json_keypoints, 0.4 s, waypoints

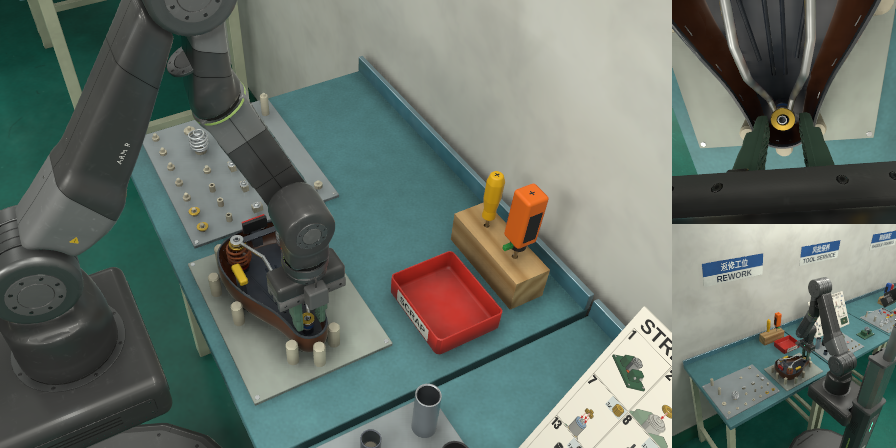R 413 -88 70, 0 0 -100, 100 1 0, 28. Base. Camera 145 -737 1002, 31 63 -72, 89 -45 -1
{"arm": {"points": [412.8, -88.0, 189.7, 388.5, -88.6, 69.8, 436.8, -88.2, 69.7]}, "base": [0.0, 0.0, 0.000]}

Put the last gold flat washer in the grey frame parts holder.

{"arm": {"points": [412.2, -88.7, 189.8, 393.9, -88.3, 69.8, 431.2, -88.3, 69.8]}, "base": [0.4, 0.1, -0.001]}
